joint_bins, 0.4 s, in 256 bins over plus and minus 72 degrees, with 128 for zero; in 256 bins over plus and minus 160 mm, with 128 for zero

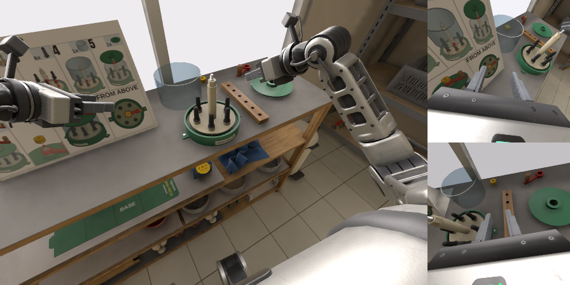R joints 18 45 3 116 -131 75 7, 523 -330 145, 77 18 -61, 22 -98 0, 29. L joints 71 50 -71 109 -106 43 8, 532 83 156, 52 -63 -57, -77 -64 0, 52. Torso joints 325. Base. Head -23 49. Camera 112 -30 415, 60 -25 -76, -39 -92 0

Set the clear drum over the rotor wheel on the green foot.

150 123 119 94 120 122 120 67 128 128 128 128 128 128 128 120 129 128 128 128 128 128
